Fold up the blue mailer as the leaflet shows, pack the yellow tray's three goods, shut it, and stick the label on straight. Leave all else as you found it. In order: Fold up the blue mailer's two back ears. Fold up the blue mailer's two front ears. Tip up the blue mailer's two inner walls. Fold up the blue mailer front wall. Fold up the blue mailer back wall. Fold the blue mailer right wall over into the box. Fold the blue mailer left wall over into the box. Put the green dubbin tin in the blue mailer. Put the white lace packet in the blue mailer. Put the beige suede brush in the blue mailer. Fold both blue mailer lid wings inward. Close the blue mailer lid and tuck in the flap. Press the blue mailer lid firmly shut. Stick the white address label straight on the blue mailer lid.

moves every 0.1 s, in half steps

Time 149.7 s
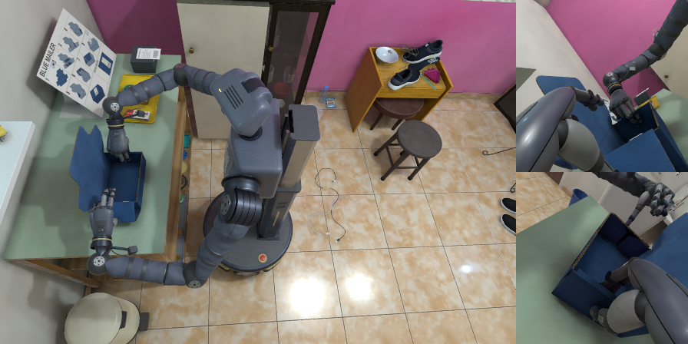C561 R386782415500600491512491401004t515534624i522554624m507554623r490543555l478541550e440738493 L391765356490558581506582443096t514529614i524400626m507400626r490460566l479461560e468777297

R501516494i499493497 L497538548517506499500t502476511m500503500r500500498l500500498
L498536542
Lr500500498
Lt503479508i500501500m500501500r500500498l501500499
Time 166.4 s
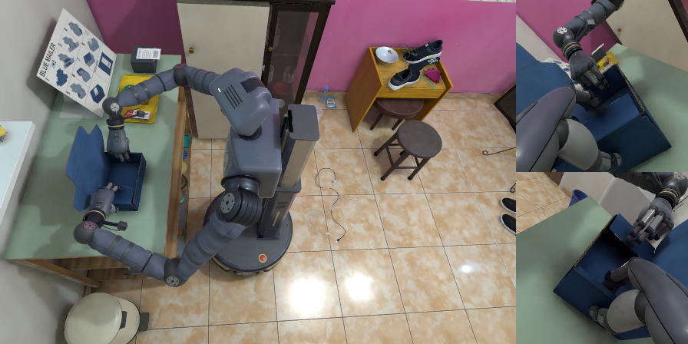C561 R386782414500600491512491401004t516535624i523554624m507554622r490544556l478541550e439738492 L387777364499593537502537407063t515492625i523415626m506413625r490460563l479461556e454765295

L498514507466500499500t501496500i500503500m500503500
L497514502472500500500t500496500i500503500m500503500
L497512500476500499500t500496500i500504500m500503500
L499508498479500499500t500496500m500503500
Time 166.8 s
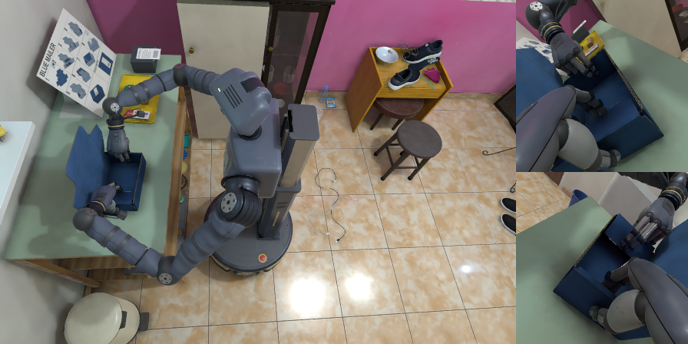C561 R386782414500600490512491401004t516535624i523554624m507554622r490544556l478541550e439738492 L387779364499599516502516401055t515488625i523418626m506417625r490460563l479461556e449761296

Rt501523491i498488494m499496498 L499506498482500499500t500496499i500504499m500504499
L499506496484500500500t500495499i500504500m500504500
L498506494487500500500t500495499i500505500m500505500
L498508491490500500500i500506500m500506500
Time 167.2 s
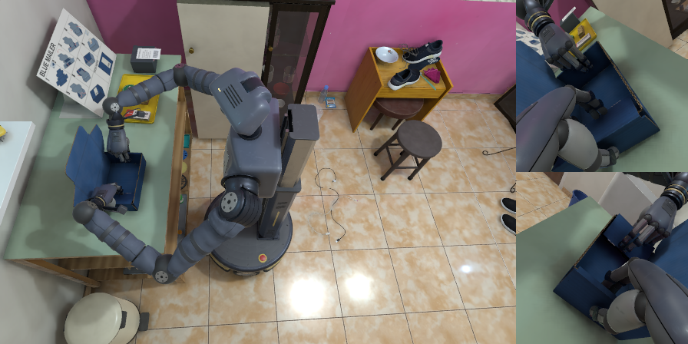C561 R386782414500600490512490401004t516535624i523554623m506554623r490544556l478541550e439738492 L387780363499600506502506400051t515483624i523419626m506417625r490460563l479461556e447758296

L498510491492500499500t500498500m500507499
L498510488493500498500t500498500m500506499
L499512486
L499512483m500507499
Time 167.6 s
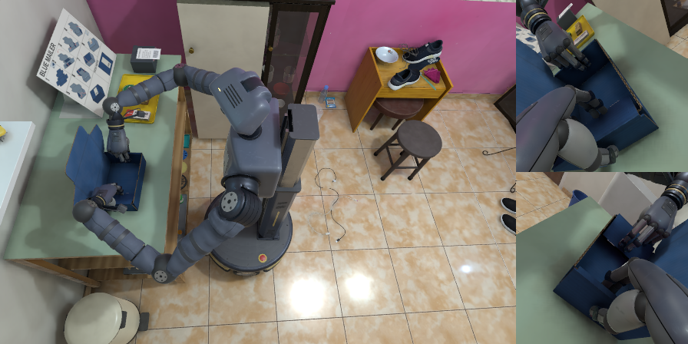C561 R386782414500600490512490401004t516535624i523555624m506554623r490544556l478541550e439738492 L387780363499600504502504400051t515482624i524417626m506415625r490460563l479461556e446758296

L499512483
L499510483500500500500
L498504484508500501500
L497498490518500501500t500497500i500507500m500506500
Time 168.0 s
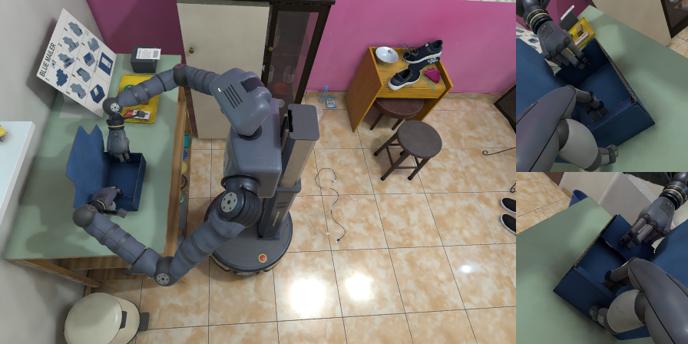C561 R386782414500600490512490401004t516535624i523555624m506554623r490544556l478541550e439738492 L387781360499600506502506400046t515481624i524421626m506421625r490459563l479461556e448758295

L497498490527500499500
L497496490534500498500t500496499i500507499m500505499e526518487
L498500491538500500500t500496499i500507499m500505499e528522490
L498504491537500501500t500496499m500505499
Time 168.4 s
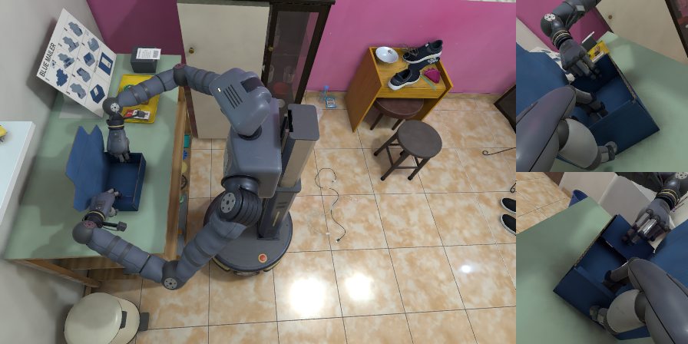C561 R386782414500600490512490401004t516535624i523555624m506554623r490544556l478541550e439738492 L387780360499595533502533406035t515477623i524426625m506426624r490459563l479461556e453762293

R500514503 L498512494523500500500m500504500
L498520497t500498500i499505499
L497518500490500500500t500498500i499505499m500504500
L497520500476500499500t500498500i499505500
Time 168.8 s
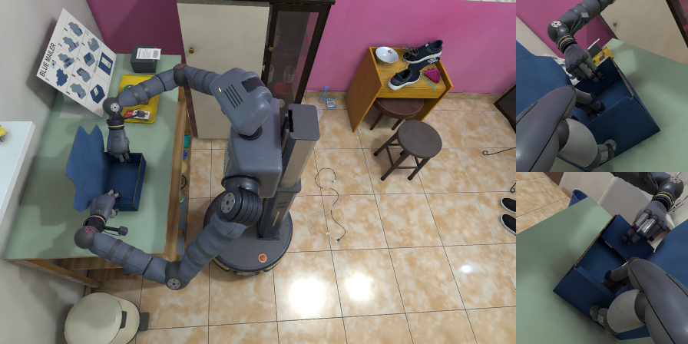C561 R386782414500600490512490401004t516535624i523555624m506554623r490544556l478541550e439738492 L387780360497594534501535406030t515474623i524429625m506429625r490459562l479461556e455764293

L497522502469500496500t500498500i500505500m500504500
L497522502471498495500t500496499i500506499m500504499r500500501
L497524502473498495500t500494499i500506499m500505499r500500501
L498524504476500496500t500494499i499506499m500505499r500500501
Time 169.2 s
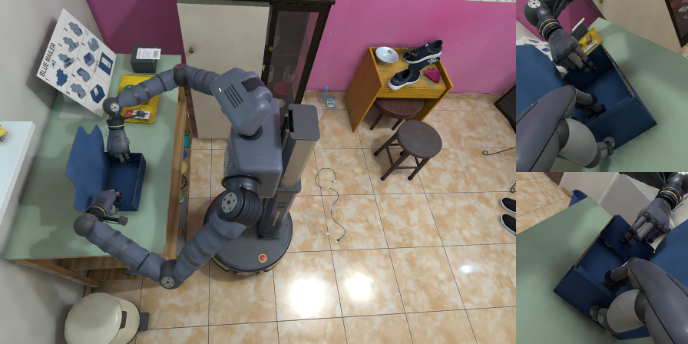C561 R386782414500600490512490401004t516535624i523555624m506554623r490544556l478541550e439738492 L387781360497599516502516401022t516469622i524433625m507433624r490459559l479461556e451760293

L498524501483500495500t500494499i499506499l500499499
Lt500494499i499507499m499505499r500500502
Lt501494499i499507499m499505499
Lt501492498i499508499m500506499r500500502
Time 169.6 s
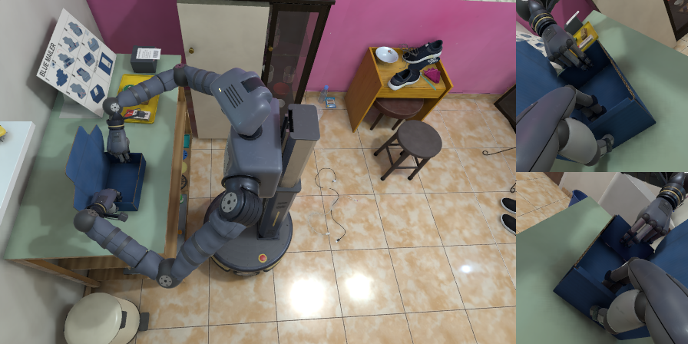C561 R386782414500600490512490401004t516535624i523555624m506554623r490544556l478541550e439738492 L387781360497599511502511401016t516466622i523435625m506435624r490459558l478460555e450759293

Lt501490497i499508498m500507498l501500499
Lt501489497i499509498m500507498
Lt501487496i499509497m499507498r500500501
Lt501486496i499510498m499508498
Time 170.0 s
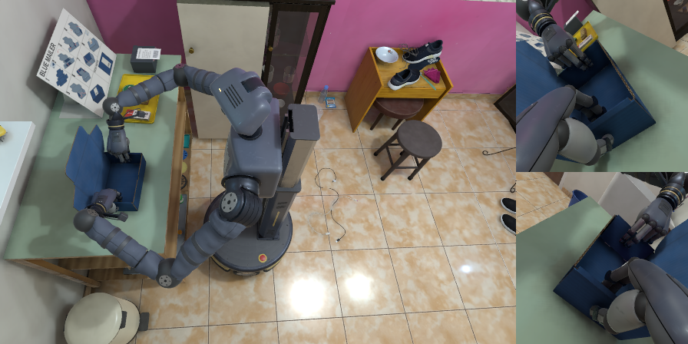C561 R386782414500600490512490401004t516535624i523555624m506554623r490544556l478541550e439738492 L387781360497599511502511401014t515466623i523437625m506437624r490458558l479460554e450759294

Lt501485495i499510497l500500499
Lt502483494i499511497m500509497
hold
Lt502481493i498511496m500509496r499500500
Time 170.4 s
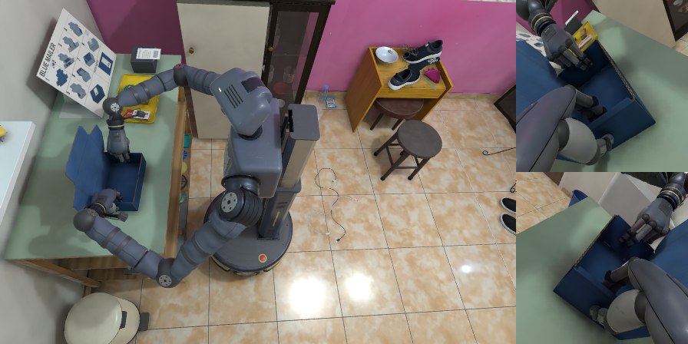C561 R386782414500600490512490401004t516535624i523555624m506554623r490544556l478541550e439738492 L387781360497599511502511401013t515466623i524438625m506438624r490458558l478460554e450759294

hold
L499522496t502479492i498512496m499510496l500499499
L499528496
L499534493t503477491i498513496m499511496
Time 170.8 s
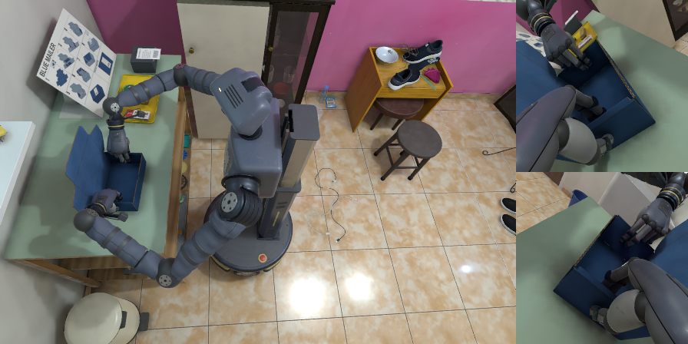C561 R386782414500600490512490401004t516535624i523555624m506554623r490544556l478541550e439738492 L387782360497599511502511401012t515465623i523439625m506439624r489457557l478459553e450759294

Rt501522492i497487494m500494498 L499538493i498514495m500512495
R498516501 L499542496t503476490r501500500l501500499
L499544496497498492500
L499542496495498494500t503474489i498514495m499512495r500501500
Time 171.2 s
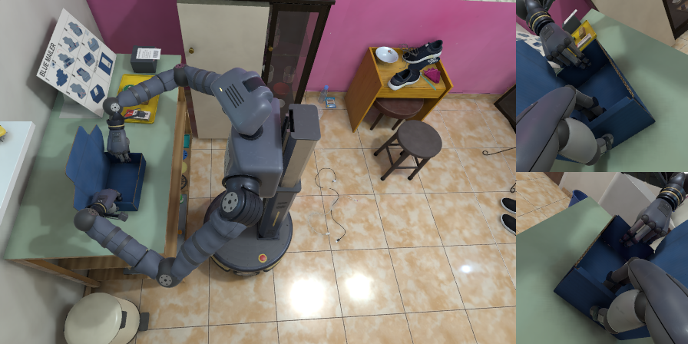C561 R386782414500600490512490401004t515535624i520555623m506554623r490544556l478541550e439738492 L387782360497600509501509400010t516465622i523440624m507440624r490456557l478459552e450759294

Ri500488495 L501534494
L501524494t503473487i498515494m499512494r500501500
L499514496
L499508496
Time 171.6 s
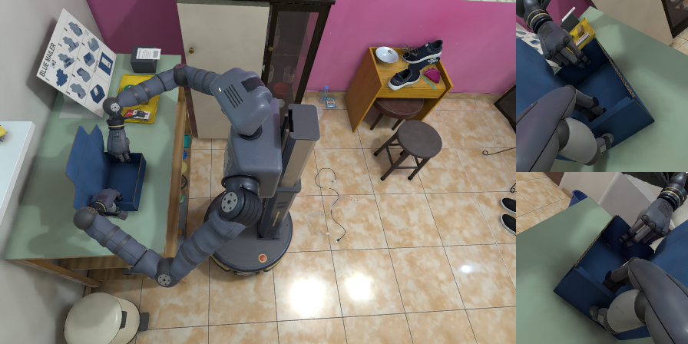C561 R386782414500600490512490401004t516535624i522555624m506554623r490544556l478541550e439738492 L387782360498600508502508400009t515464622i524440625m507440624r490456557l478459552e449759294

L499508496
L499510496
L499516496t504473488m499513494r500501499l500499499
L499520496
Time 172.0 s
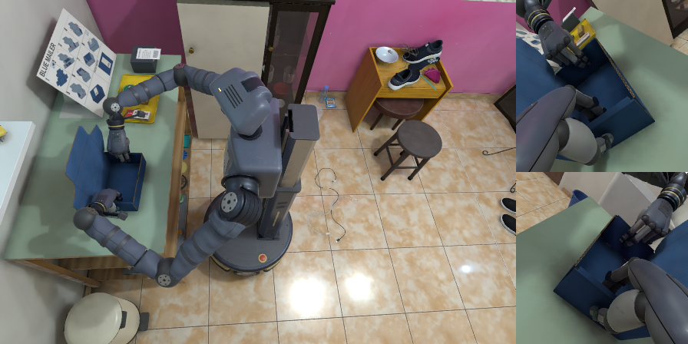C561 R386782414500600490512490401004t516535624i522555624m506554623r490544556l478541550e439738492 L387782360498600508502508400009t515464622i524440625m507440624r490456557l478459552e449759294

L499522496
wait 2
L499532496503500495500
L499542496t503476490i497513495m498511495
L501546494t502478491i497512496m498509496
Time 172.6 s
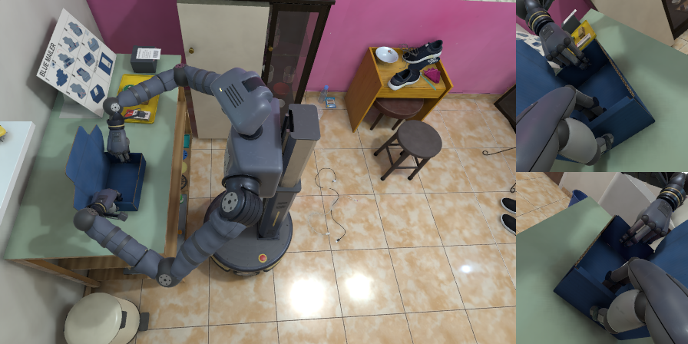C561 R386782414500600490512490401004t516535624i522555624m506554623r490544556l478541550e439738492 L387782360497599510501510400009t516465622i524440624m507441624r490456556l478458551e449759294

L501550494498498494500t502479491i498511496m499509496
R498516501 L499554496t502479492
L499554496497498492500t502480492i499510496m500508496
L499554496t502480493
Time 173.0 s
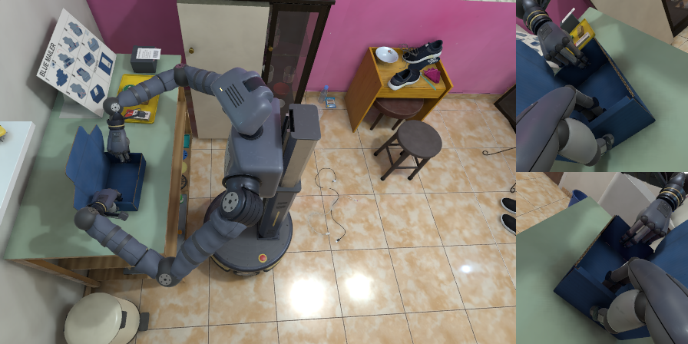C561 R386782414500600490512490401004t516535624i522555624m506554623r490544556l478541550e439738492 L387782360496600508501508400009t516466622i524442624m506442623r490456555l478458551e449759294

L501552494498498491500m499506497
L501544494501498492500
L499534493504498492500
L501524492507498492500
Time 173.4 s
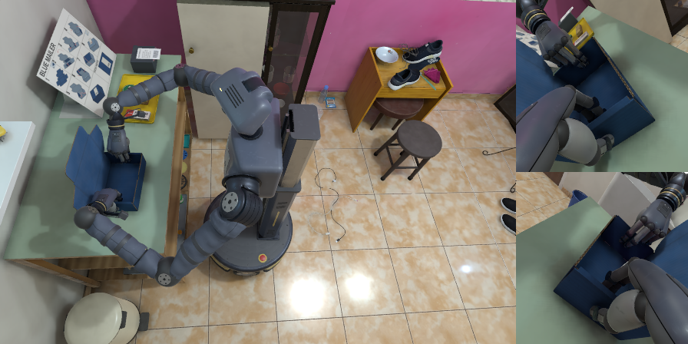C561 R386782414500600490512490401004t516535624i522555624m506554623r490544556l478541550e439738492 L387782360496600507500508400009t516466623i524442624m505442623r490456555l478458551e449759294

L501516492507496492500
L499514493
hold
L501516494
Ri498487494m499494496
Lt503476490i498510496m500508496
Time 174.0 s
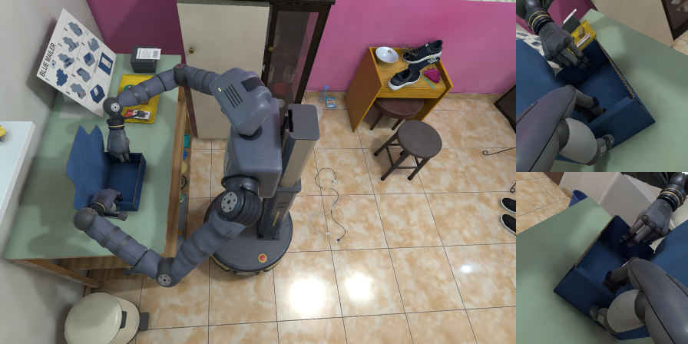C561 R386782414500600490512490401004t516535624i521555624m506554623r490544556l478541550e439738492 L387782360498600509501509400009t515466623i524442624m505442623r490456556l478458551e449759294

L501510494499498496500t504470485i497514494m500512494
L501504494t504469485
Ri500488495m500493497 L499502496498498497500t505467484i497517493m499515493
L499500496
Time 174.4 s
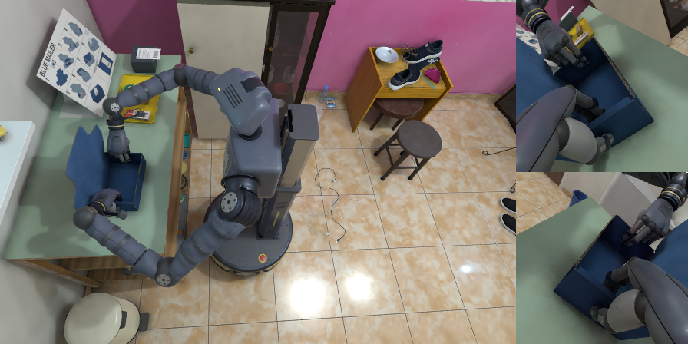C561 R386782414500600490512490401004t516535624i522555624m506554623r490544556l478541550e439738492 L387782360498600506501506400007t515464623i523442624m505442623r490456556l478458551e449758294

L498500497500498497500i498517493
Ri498487494m499494497 Li498517493
L498504497
L498506497
hold
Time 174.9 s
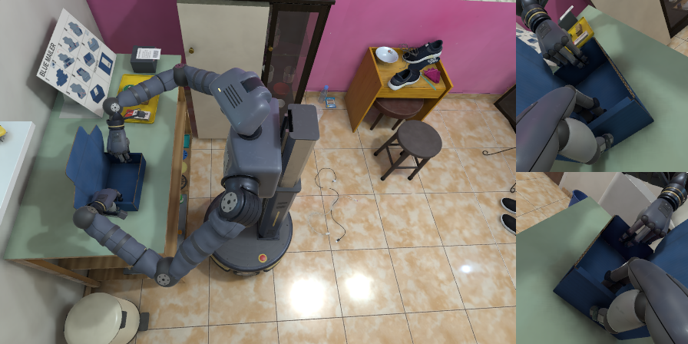C561 R386782414500600490512490401004t516535624i523555624m506554623r490544556l478541550e439738492 L387782360499600506502506400007t515464623i524443624m504443623r490456556l478458551e449758294

hold
L498504497506498498500t505466483m501515492
L498502497509498498500i496517492
hold
hold
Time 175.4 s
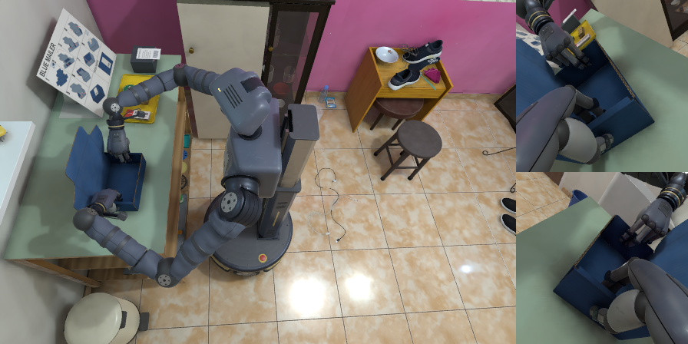C561 R386782413500600490512490401004t516535624i523555624m506554623r490544556l478541550e439738492 L387782360499600509502509400007t515465623i523443624m502443623r490456556l478458551e449759294

L498510497
L498518497
L498524497
L498530497
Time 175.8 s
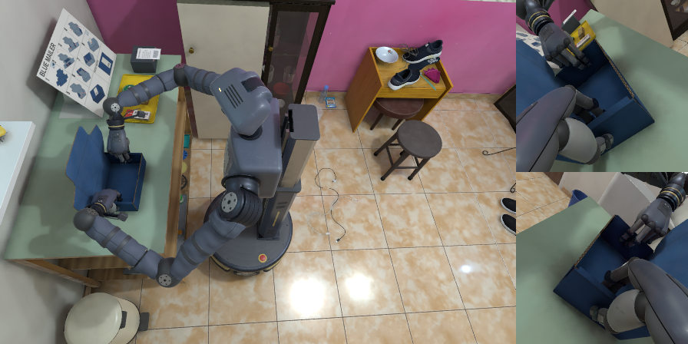C561 R386782414500600490512490401004t516535624i523555624m506554623r490544556l478541550e439738492 L387782360498600510501510400007t515465623i523443624m502444623r490456556l478458551e450759294

L498530497
L498530497
hold
hold
L498516497503498495500t504470487i498513495m503511495
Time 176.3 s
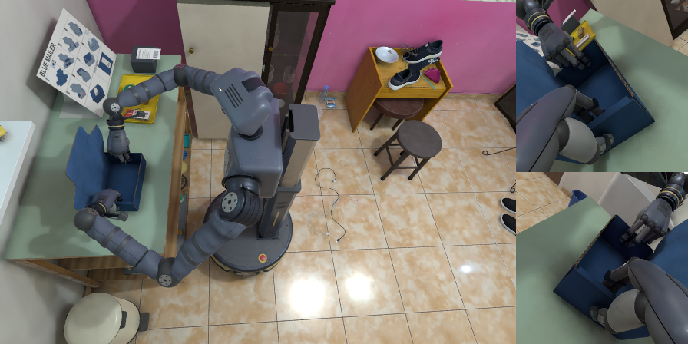C561 R386782414500600490512490401004t516535624i523555624m506554623r490544556l478541550e439738492 L387782360497600509501509400006t515465623i523443624m502444623r490456556l478458551e449759294

L498502494508498494500t503474489i498511496m503509496
L497498492519498495500t503477491i499510496m503508496
L498498491527496499500t502480492m501508496
L499508493522498498500t502481493i499509496
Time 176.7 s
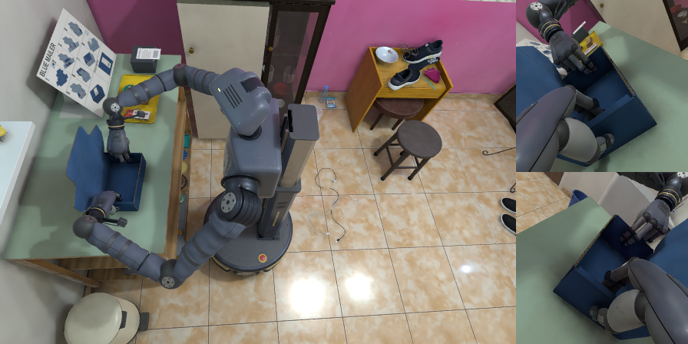C561 R386782413500600490512490401004t516535624i523555624m506554623r490544556l478541550e440738492 L387781360498598522501522402008t516465623i524443625m506443624r490456556l478458551e452761293

L498520494512498498500t502482494i498509497m499507496
L498532497503498498500t502483494i498508497
L498542497499498496500m500506497
L498546497493498495500t501483494i499507497m500505497
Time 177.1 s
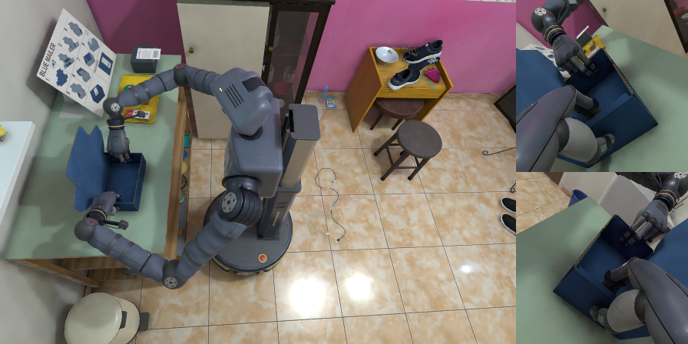C561 R386782414500600490512490401004t516535624i523555624m506554623r490544556l478541550e439738492 L387781360496597524500524403008t517466624i523443625m506443624r490456556l478458551e453762293

L498548497488498492500
L499550498485498491500
L497552500484498490500t500484494m500504498
L498552501484498490500t500485495i499504499
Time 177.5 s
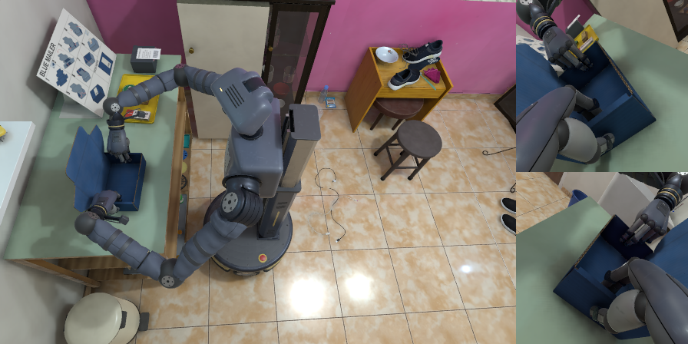C561 R386782414500600490512490401004t516535624i523555624m506554623r490544556l478541550e439738492 L387782360495599513501513401005t517465623i523445624m506445623r490456555l478458551e451760294

L498550501484496490500
L498548501489498489500
L500544500494498489500
L499536498
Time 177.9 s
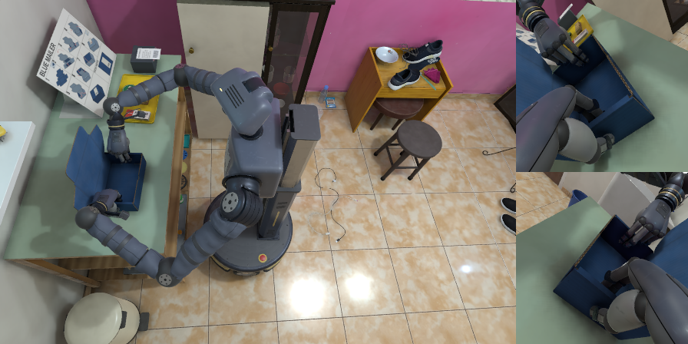C561 R386782414500600490512490401004t516535624i523555624m506554623r490544556l478541550e439738492 L387783360496600506502506400005t517465623i523445624m506445622r490457554l478458551e449759294

L500526497503500490500
L500516497507500492500
L499510496509498493500
hold
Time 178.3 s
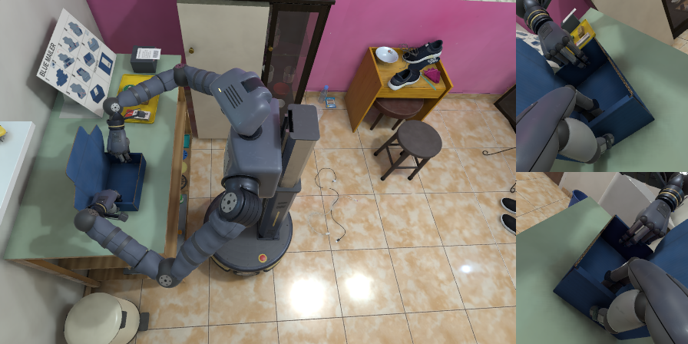C561 R386782414500600490512490401004t516535624i523555624m506554623r490544556l478541550e439738492 L387783359497599510502510401005t516465623i523445624m506445623r490456555l478458551e450760294

L499510498
hold
hold
R497508505498510497500t502520493i497489495
R496502508492518496500t502519493m500495497
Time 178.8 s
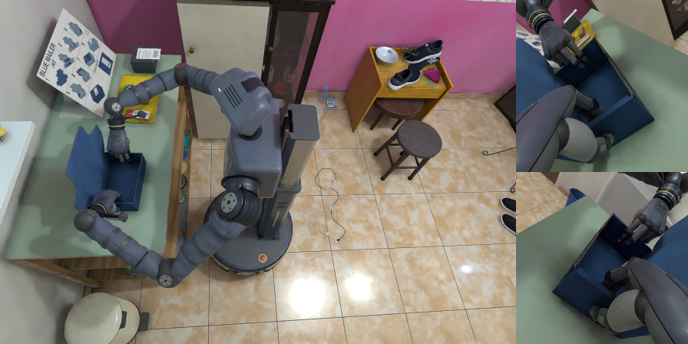C561 R386782414500599489508489401004t516535624i522555624m506554623r490544556l478541550e440738493 L387783359498599510502510401005t516465623i523445624m506445623r490456555l478458551e450760294

R496498508482514496500t502518494i498490496e521508524
R497500510473508495500t502517494i499492496m500495497
R496510508479504496500t502517494
R498522507 L499510498
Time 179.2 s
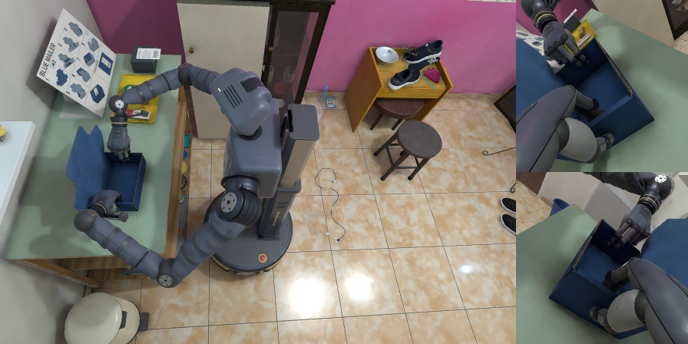C561 R386782414500597476504476403005t515534625i522554623m507555623r490544557l478541551e444741496 L387783359498599510502510401005t516465623i523445624m506444623r490456556l478458551e450760294

R498532507i499493497 Lt502484495i499507498m500505499
R498542507m499496498
R498546507506502495500t501520493i500496499 Lm500506498
R498548504512502493500
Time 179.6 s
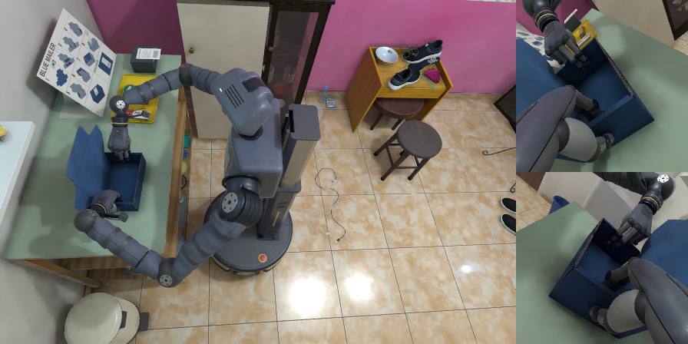C561 R386782414497598478504479402005t516535624i522555624m506555623r490544557l478541550e444741496 L387782359498599510502510401005t516465624i523445625m507445624r490456556l478458551e450760294

R497550502515502490500
R498550501517502492500
R498552501517502492500
R498552501517502489500
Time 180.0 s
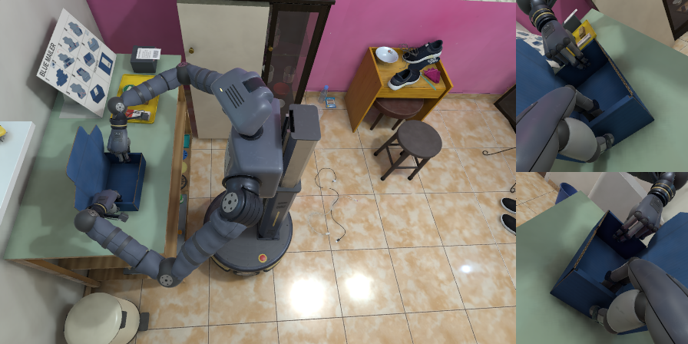C561 R386783414496599488504488401005t516535624i523555624m506555623r490543555l478541550e442738495 L387783359498599510502510401005t516465624i523445625m507445624r490456556l478458551e450760294

R500552503513502490500
R500550503508502491500
R499542506
R499532506500500490500
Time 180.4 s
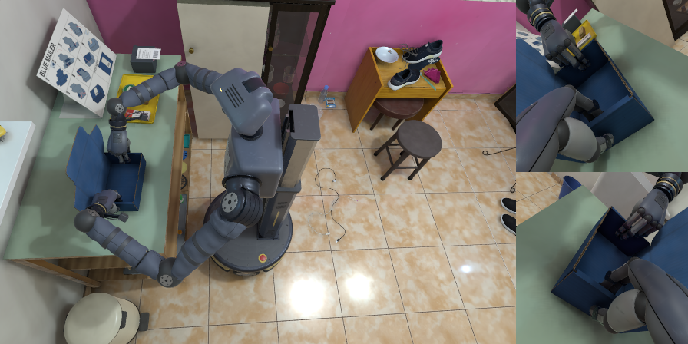C561 R386783414496600494503494400005t516536624i523555624m506555623r490543554l478541550e440737494 L387783359498599510502510401005t516465624i523445625m507445624r490456556l478458551e450760294

R499522506495500491500
R499514506493500491500
hold
R498514504498502494500
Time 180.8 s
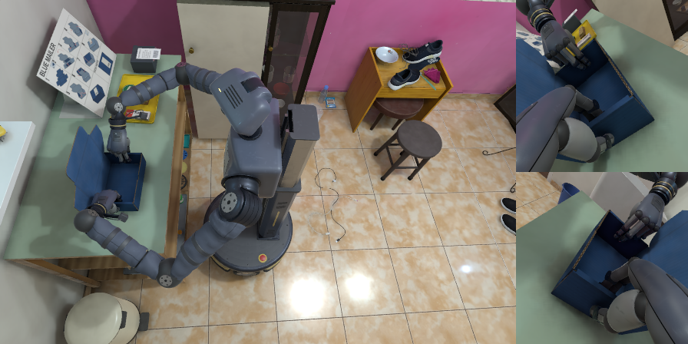C561 R386782414498599490504490401005t516536624i523556624m506556624r490544555l478541550e441738495 L387783359498599510502510401005t516465624i523445625m507445624r490456556l478458551e450760294

Lt503484494m499506497
hold
Rt501513495i500496498m500496498 Lt502488496i500505498m499504498
Rt500504499i500499500m500499500 Lt501496499i500502499m500502499
Rt500499500i500501500m500501500 Lt500501500i500499500m501499500
Rt500498500i500502500m500502500 Lt500502500i499498500m501498500
Rt500497500i500503500m500503500 Lt500503500i500497500m500496500
Rt500496500i500504500m500504500 Lt500504500i500496500m500496500
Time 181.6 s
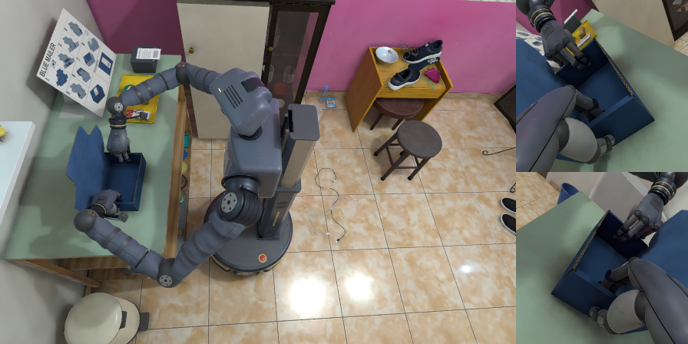C561 R386782414499599489503490401010t515533624i523558624m506558624r490543555l478541551e441738495 L387783360498599510502510401010t516468624i523443625m507443624r490456556l478458551e450760294

Rt500494500i500506501m500506501r500498505l500499501 L498510497t500506500i500492500m500493501r500502505l501502502
Ri500506501m500506501l500498505 Lt499504500i501493500m500494501l500501503
R497516502r500498510l500499504 Lm500495501r500503509l501502506
Rr500498510l501499506 Li501498501l500501503
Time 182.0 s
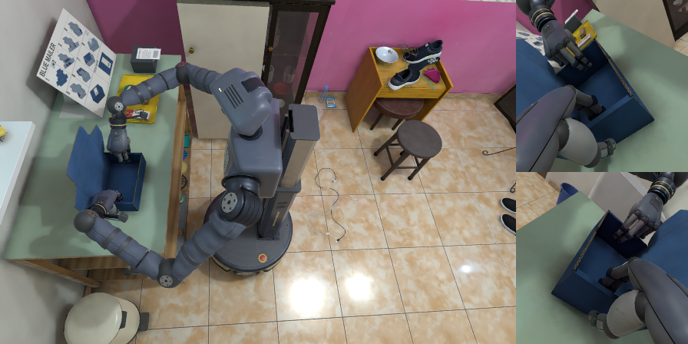C561 R386782414498599489503489401022t515528624i523565625m506565625r490541559l478540554e441738495 L387782359498599511502511401022t515472624i523435625m507435625r490459559l478460554e450760294

R498512501t500497500i501504500m500504500r500499509 L497510500t500501500i500498500m500498500r500501507l501502503
R500492500503500495500r500500508l501499504e496486501 L497498500498500497500i500499500r500500508l501501503
R502464499t500497500i500504500m500504500r500501509e491472502 L497480500t500502500i500498500m499498500r500500509
R506434501500502497500t500489500i500511500m500510500r500501505 L500460500r500499508
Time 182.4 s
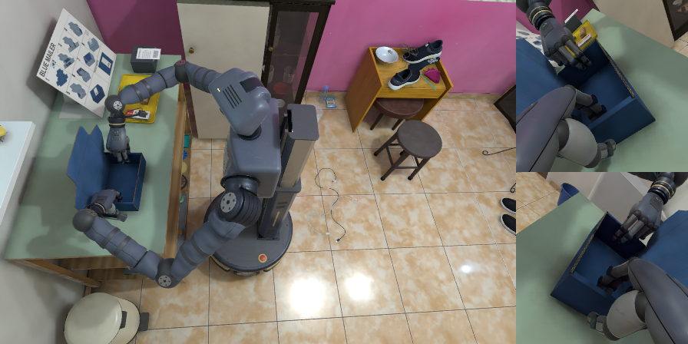C561 R386779414500600491503491400029t515525624i524569625m506569625r490540569l479539559e441735495 L387780359499600510502510401025t515473624i524433625m507433625r490461568l479461559e449759293

R511422507499510498500t500496500i500504500m500504500r500500499 L507444499499500498500t500503500i500497500m500497500r500500501l500500501
R511442520500526500500t500490500i500510500m500510500r500500498 L510438497500498497500
R505470532502542499500t500497500i500502500m500503500r500500498 L507440492503492495500r500501497
R500490538502552496500t500489500i500510500m500510500r500500498 L498446484507484489500r500500498e495478484
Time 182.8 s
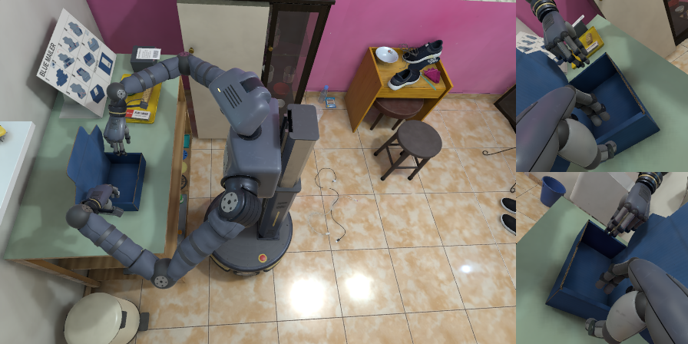C561 R388767417499600491489491401046t515517624i524578626m506578625r490540569l479539559e444729502 L388769358500599510504510401030t515476624i524431625m507431625r490461570l479461559e447754292

R498494540503556498500t500497500i500502500m500502500 L493452478509476485500r500500498
R501494540502556499500t500490500i500510500m500509500r500500498e539478540 L488456472508470481500
R501494540502556499500t500497500i500503500m500503500e534474534 L486458470509470480500r500500498
R498494542503556498500t500490500i500510500m500510500 L486460470509468480500
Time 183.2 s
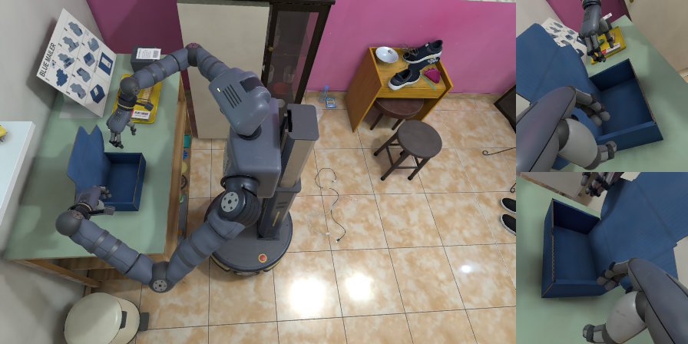C561 R387765427497600494445493417064t515507624i524587626m506586625r490540567l479539559e453725511 L386757353511598518527515405031t515476624i524430625m507430625r490461567l479461559e447750289

R498496545503556498500t500497500i500503500m500503500 L486462470508468481500r500499499
R494498551503556498500t500491500i500508500m500509500 L485460468508468481500
R492500557502554499500t500496500i500504500m500504500 L485460468508468481500
R488500566502550499500t500494500i500506500m500506500 L486460470508468481500
